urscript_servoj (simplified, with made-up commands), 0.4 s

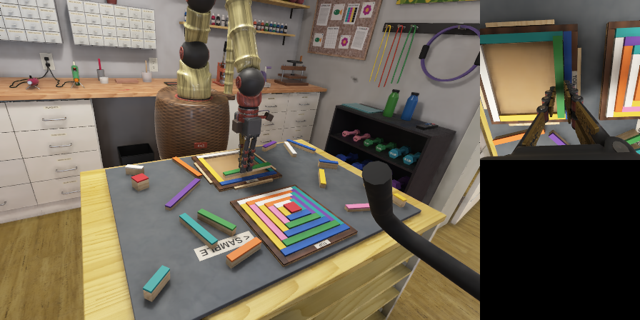R joints -8 16 39 95 4 30 84, 543 78 928, -1 3 -100, 98 17 0, 18. Torso joints 305. Base. Camera 1253 -233 1322, -83 34 -44, 34 94 9
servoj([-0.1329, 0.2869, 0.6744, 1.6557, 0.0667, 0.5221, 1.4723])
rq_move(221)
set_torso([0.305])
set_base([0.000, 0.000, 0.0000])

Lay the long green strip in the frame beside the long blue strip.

servoj([-0.1630, 0.2945, 0.6761, 1.6524, -0.0626, 0.5139, 1.6152])
rq_move(232)
